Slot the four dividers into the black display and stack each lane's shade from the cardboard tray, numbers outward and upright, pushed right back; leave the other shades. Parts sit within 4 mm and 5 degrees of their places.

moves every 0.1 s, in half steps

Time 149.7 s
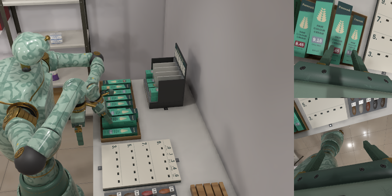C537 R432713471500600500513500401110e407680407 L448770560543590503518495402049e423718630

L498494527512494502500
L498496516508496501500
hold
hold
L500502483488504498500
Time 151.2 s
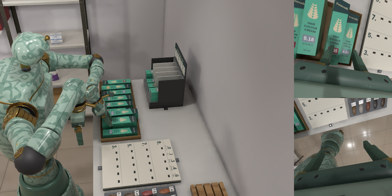C537 R431713472500600500513500401110e407680407 L449771555545589497515489402050e423721629

L499496504499498502500
L497492518506496502500e501492503
L494490532513492501500e502484505
L493492534514492501500
L495496528512494502500
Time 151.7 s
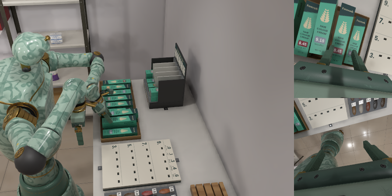C537 R432713471500600500513500401110e407680407 L448770561543590505520496402049e423718629

L498498516
L500498504502498501500
hold
hold
L502500484490506498500
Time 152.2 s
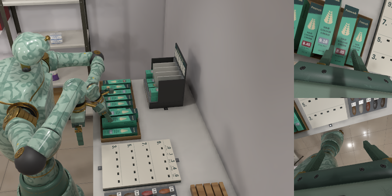C537 R432713471500600500513500401110e407680407 L448770562542590508521498402049e423716630

L503500471480510496500
L501508477483508495500
L501516486490504498500
L501514487
L501508487
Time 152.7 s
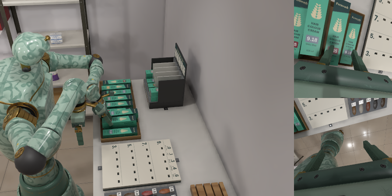C537 R432713472500600500513500401110e407680407 L449772557544590496516488402050e421723631

L501504486
L501504486
L500506489
L500506494
L498500499
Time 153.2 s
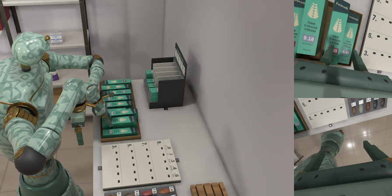C537 R431713472500600500513500401110e407680407 L449772555544590497516489402050e423722628

L498494506500500500500
L497490518506496500500
L494490532514494503500
L495494535514494503500
L496496526512494502500
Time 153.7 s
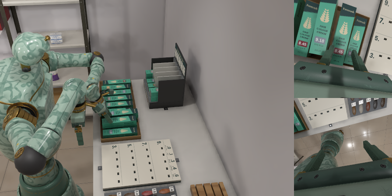C537 R432713471500600500513500401110e407680407 L448770562543590506521497402049e423718630

L497496514
L499498504
hold
hold
L499504502500504500500
L497512503500508500500
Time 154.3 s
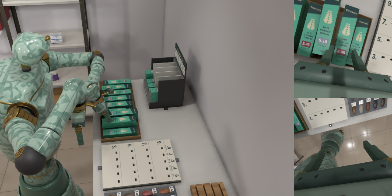C537 R432713471500600500513500401110e407680407 L448770563542590508520499402049e423717630

L497522503500508500500
L497528501
L500530500
L498526499
L497514501
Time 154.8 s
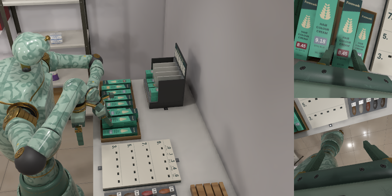C537 R432713471500600500513500401110e407680407 L448777563542590507517500401049e421723631

L497504501500500500460
L500500500500500500460
L502500501500500500460
L502502501500500500490
L500502500500500500490
L500500500500500500490
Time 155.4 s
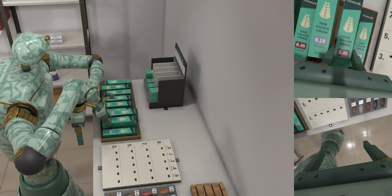C537 R432713471500600500513500401110e407680407 L448778563542590507517500401043e421723631

hold
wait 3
L500482500
L500460500
L500442504e507464505
L499436514e501460513
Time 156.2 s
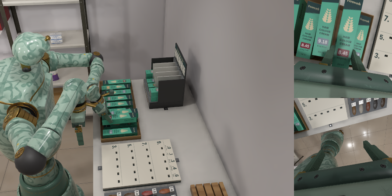C537 R432713471500600500513500401110e407680407 L448770564542590507517499401043e422718632

L504454540
L508476568
L513488599
L515494622
L515494632501502498500
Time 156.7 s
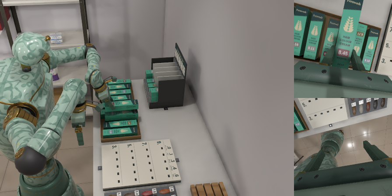C537 R432713472500600500513500401110e407681407 L450764585542591507517500401043e408714650

L516494635
L517494633502500501500
L518494629
L528496605503500499500
L543496581
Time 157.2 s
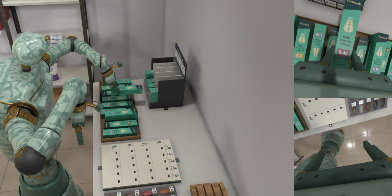C537 R432713472500600500513500401110e407681407 L455762618541591507516501401043e382711666

L562498550
L575498527
L565498510501502498500
L543498504
L522498500
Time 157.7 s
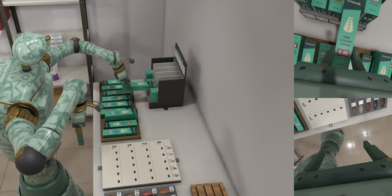C537 R432713472500600500513500401110e407680407 L472763629541591507515501401043e389713663

hold
hold
hold
hold
hold
L504496500
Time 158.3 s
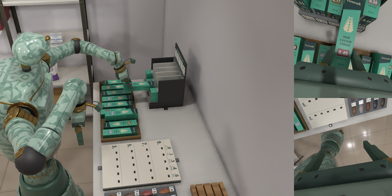C537 R432713472500600500513500401110e407680407 L473763629542591508515502401043e389713663

L511492500
L521494502500498500500
L529496503
L542498503500500500500
L551498507
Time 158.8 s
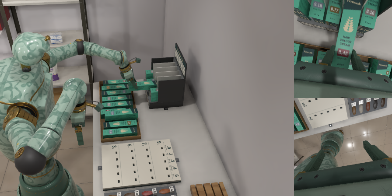C537 R432713472500600500513500401110e407680407 L481762630541591508515501401043e395714660

L559498508
L561500509
L555506508
L545512507
L526516504
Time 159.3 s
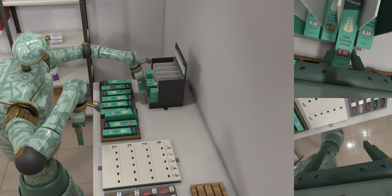C537 R432713472500600500513500401110e407680407 L496764632540591508515501401043e405716652

L512516502
L504510501
hold
hold
L498498499500500500510
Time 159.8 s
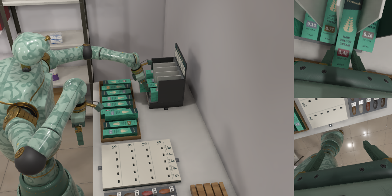C537 R432713472500600500513500401110e407680407 L497766632541591508515502401043e406717651

hold
hold
hold
L496500499
L482500497
L465500497
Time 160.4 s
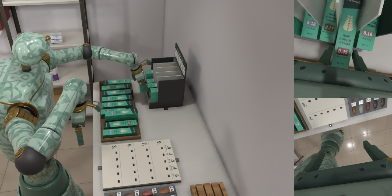C537 R432713471500600500513500401110e407680407 L495766632541591508515502401053e405717652

L444502495501500498500e459492533
L430506492500500496500
L435508490502502490500
L448510486502502488500
L473508475501500492500
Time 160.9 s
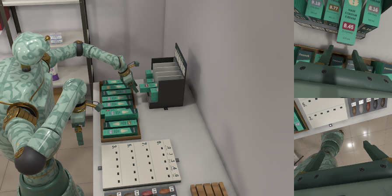C537 R432713472500600500513500401110e407680407 L480768630547588509515502401053e392716661

L497504464500500496500
L522500472
L540500486
L554500500
L560498506
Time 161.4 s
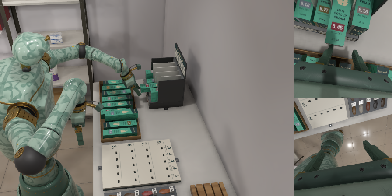C537 R432713471500600500513500401110e407680407 L485769624549587509515502401053e399718657

L557496507
L551496507
L539498504
L525498503
L512498502
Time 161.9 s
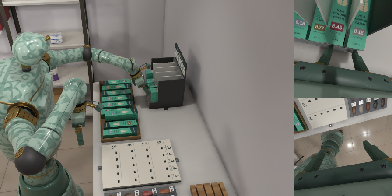C537 R432713471500600500513500401110e407680407 L498769625549587509515502401053e406719650

hold
hold
hold
L489494500
L471488497
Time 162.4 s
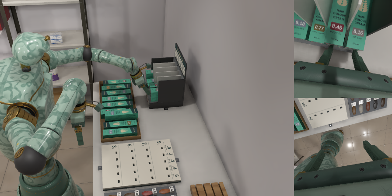C537 R432713471500600500513500401110e407680407 L498768625549587509515502401053e406719651

L447486482500500500500
L430484466499500502500
L420490441499498504500
L414496417500498506500e495490507
L412498406500500506500e511490494
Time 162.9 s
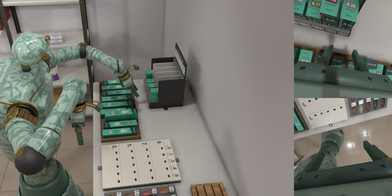C537 R432713472500600500513500401110e407681407 L480765612548587509516501401053e400717656

L407496402500498506500
L407496402499498508500
L410498405499498508500
L423500416
L436498432500500504500
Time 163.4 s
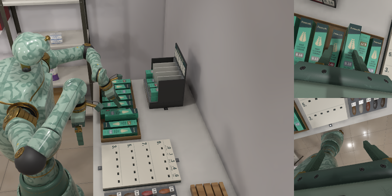C537 R432713471500600500513500401110e407680407 L456764587544589509517501402053e408716650

L454498452500500504500
L469498469500500504500
L484500485
hold
hold
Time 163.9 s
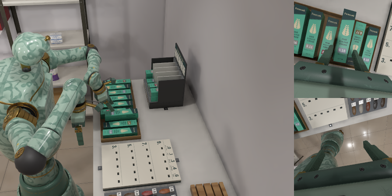C537 R432713471500600500513500401110e407680407 L449764579542590509517502402053e413714645

hold
L502514501498500499500
L504532500
L502546501498500499500
L500552500
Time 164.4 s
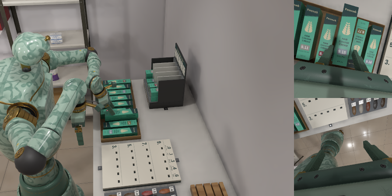C537 R432713471500600500513500401110e407680407 L450770579542590508517500402053e412719645

L500544500
L498532499
L498516499
L498506499500500500460
L500500500500500500460
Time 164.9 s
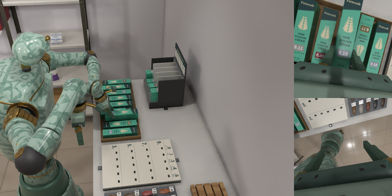C537 R432713471500600500513500401110e407680407 L450778579542590508517500402044e411724644

L500500500498500499460
L502500501500500500490
L500500500500500500490
L500500500500498500490
hold
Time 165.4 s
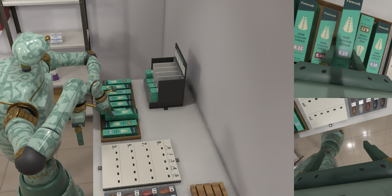C537 R432713471500600500513500401110e407680407 L450778579542590508518500402043e411724644

hold
hold
L499484502
L499466504
L499458514
L500460532500502500500
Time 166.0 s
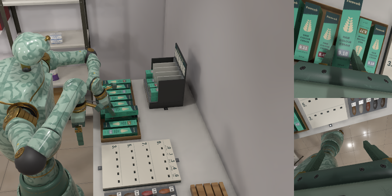C537 R432713471500600500513500401110e407680407 L450772581542590508518500402043e410720646

L502472561
L503482587
L501486608
L501486618
L503486624
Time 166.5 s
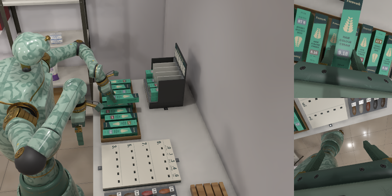C537 R432713472500600500513500401110e407681407 L450767605542591507517500401043e390715662

L503486624503502499500
L503484624
L503484624
L502484615
L508486606501500498500
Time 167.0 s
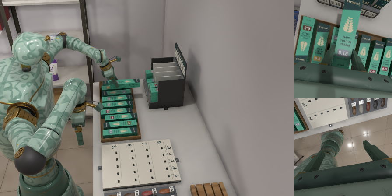C537 R432713472500600500513500401110e407680407 L451763639541591508516501401043e366708671

L524490582
L542492557
L562496535
L568498518
L557498507e552506488
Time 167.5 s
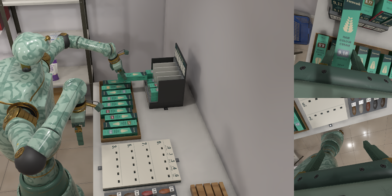C537 R432713472500600500513500401110e407680407 L463762654541591508516501401043e372709670

L540498503
L520498499
L505498498501502498500
hold
hold
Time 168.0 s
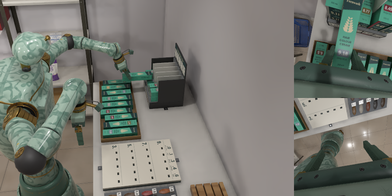C537 R432713472500600500513500401110e407680407 L469762655542590508515502401043e377709668

L507498498
L520498499499500502500
L533498502
L543498504
L557498507
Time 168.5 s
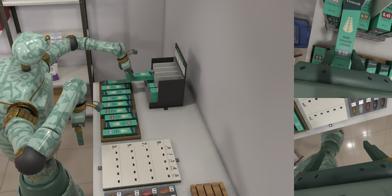C537 R432713472500600500513500401110e407680407 L476762655541591507515501401043e383711666

L567498509
L567504509
L557512507
L536516506
L518518503
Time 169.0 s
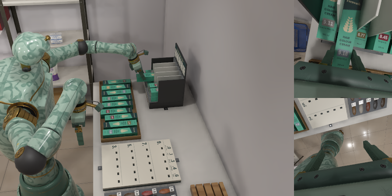C537 R432713472500600500513500401110e407680407 L492765658541591507515501401043e398713658

hold
L500502500
hold
hold
L500498500500502500510
hold
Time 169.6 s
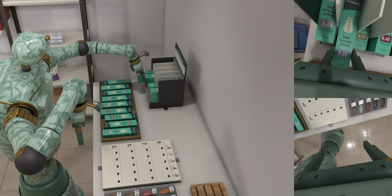C537 R432713472500600500513500401110e407680407 L492766658541591507514501401053e398714658

L498500499
hold
L496500500
L483498500
L465500497
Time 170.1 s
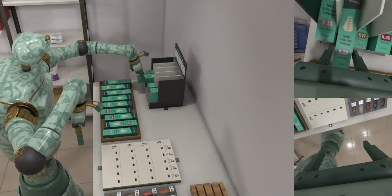C537 R432713471500600500513500401110e407680407 L491767658541591507514501401053e397714659

L445502493501500498500
L431504490500498494500
L433508489502500490500
L448510486501500487500
L472508472499500491500
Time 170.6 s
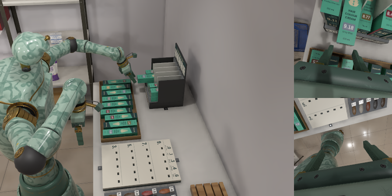C537 R431713472500600500513500401110e407680407 L475768655548587509515502401053e380713667

L497502464
L522500472e527500491
L542500486
L554500500
L560498506
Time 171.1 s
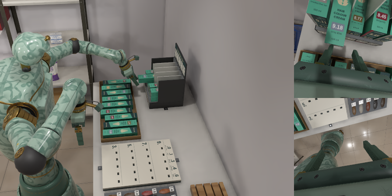C537 R432713472500600500513500401110e407680407 L482769650549587508515501401053e387714664

L559496508
L552498505
L539498504
L526498504
L512498502501500498500
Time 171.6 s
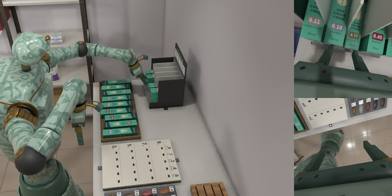C537 R432713472500600500513500401110e407680407 L494769651548587508515501401053e397716658

hold
L504498501
hold
L500498500
L488494498
L471490493501504498500
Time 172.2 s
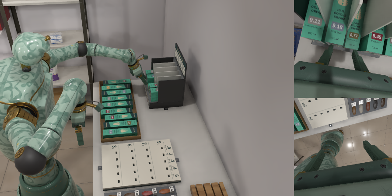C537 R432713471500600500513500401110e407680407 L494768651549587509515501401053e397716658

L457488479500518500500
L455488461499534502500
L466494438500558504500
L480502419500578504500
L484506408500590506500
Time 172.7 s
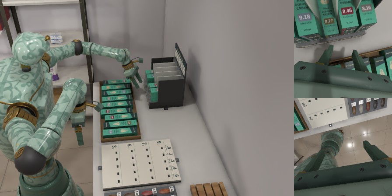C537 R432713471500600500513500401110e407680407 L484767635544588485465502406053e390716662

L485504402502598505500e536506480
L483504401503600503500
L479504404505598504500
L478506408505596504500
L479506410506596502500
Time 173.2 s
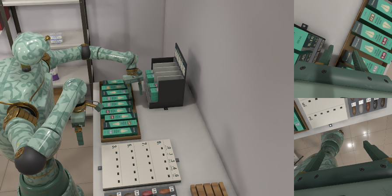C537 R432713472500600500513500401110e407680407 L480769609512591461404501473053e403718653

L480506413506596500500
L480506415507598498500
L480506419507596498500
L481506417507598498500
L483504418506596496500
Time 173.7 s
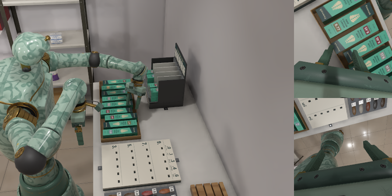C537 R432713472500600500513500401110e407680407 L475770588480593470416500555053e420720634

L484504421505594493500
L486506430505586493500
L490506438504576495500
L492502454501558496500
L496500471501536496500
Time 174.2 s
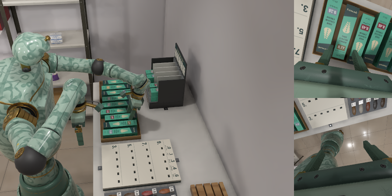C537 R432713471500600500513500401110e407680407 L472772569469595494481500598053e429720613

L497500486501518498500
hold
hold
hold
L499518504501498498497
L498536506
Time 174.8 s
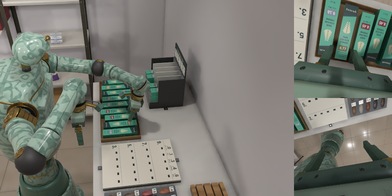C537 R432713471500600500513500401110e407680407 L472774569470595496486499599050e429721611

L499540504
L500536500
L498534499
L498532499
L500530500
